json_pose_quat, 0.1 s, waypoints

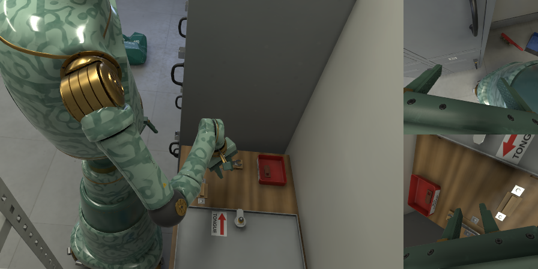R 394 -191 949, 32 -11 -94, -90 -34 -27, 35. L 187 192 688, 54 -21 -81, -62 -76 -21, 110. Base. Camera 69 -761 1888, 23 60 -76, 96 -26 9
{"right": {"position": [0.394, -0.191, 0.949], "rotation": [0.050, -0.800, 0.574, -0.167], "gripper": 0.035}, "left": {"position": [0.187, 0.192, 0.688], "rotation": [0.002, 0.887, -0.347, 0.304], "gripper": 0.110}, "base": [0.000, 0.000, 0.000]}

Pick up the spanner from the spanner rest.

{"right": {"position": [0.389, -0.145, 0.932], "rotation": [0.024, -0.883, 0.399, -0.245]}}
